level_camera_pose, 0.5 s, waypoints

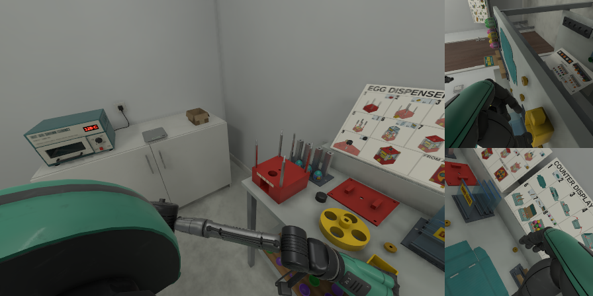R 594 238 -118, -1 100 0, 50 0 87, 96, tips 15 -12 123, 21 106 124, 4 106 125, -13 107 122, -28 104 102. L 299 469 157, 72 56 41, -50 1 87, 20, tips 15 -23 124, 15 -71 125, 6 -44 74, -10 -41 66, -21 -39 60. Base. Head 45 26. Camera 1323, -4 51 86, 100 9 0
R648559220499600500550500587096t500500500i500500500m500500500r500500500l500500500 L575617289572556541450501587020t500500500i500500500m500500500r500500500l500500500 B500500500 E500500

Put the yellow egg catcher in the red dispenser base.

L574624289572556541450501587020t499500500r500501501 B500500501
